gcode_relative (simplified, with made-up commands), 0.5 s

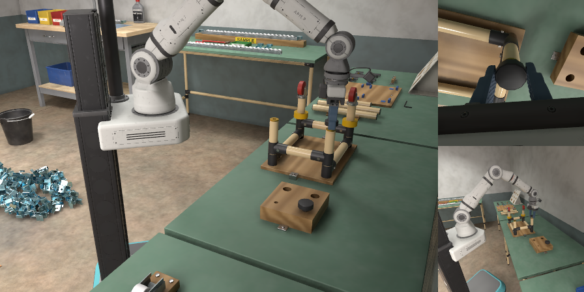R 559 -351 188, -1 0 -100, -39 -92 0, 38. Base. Camera 26 -1390 614, 17 90 -40, 98 -19 -2

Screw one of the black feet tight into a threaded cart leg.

G91 G1 X0.3 Y-0.2 Z0.3 A0.1 B-0.6 C55.5 S53.1
